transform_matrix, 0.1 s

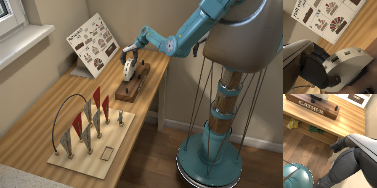R 223 -82 988, -36 19 -91, 92 26 -30, 96, tips 15 -12 123, 21 106 124, 4 106 125. L 518 260 963, -11 23 -97, -90 -44 -1, 29, tips 15 -22 124, 21 -66 125, 4 -67 125. Base. Camera -353 1062 1736, 53 -55 -65, -73 -68 -2
right matrix: -0.177 0.917 -0.357 0.223 0.947 0.258 0.193 -0.082 0.269 -0.304 -0.914 0.988; gripper: 0.096; thumb: 0.015 -0.012 0.123; index: 0.021 0.106 0.124; middle: 0.004 0.106 0.125
left matrix: 0.423 -0.900 -0.107 0.518 -0.868 -0.437 0.235 0.260 -0.258 -0.006 -0.966 0.963; gripper: 0.029; thumb: 0.015 -0.022 0.124; index: 0.021 -0.066 0.125; middle: 0.004 -0.067 0.125
base: 0.000 0.000 0.000

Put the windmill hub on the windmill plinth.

right matrix: -0.177 0.917 -0.357 0.223 0.947 0.258 0.193 -0.082 0.269 -0.304 -0.914 0.989
left matrix: 0.424 -0.900 -0.106 0.518 -0.868 -0.437 0.235 0.260 -0.258 -0.007 -0.966 0.974; gripper: 0.039; thumb: 0.015 -0.019 0.124; index: 0.021 -0.073 0.125; middle: 0.004 -0.073 0.125
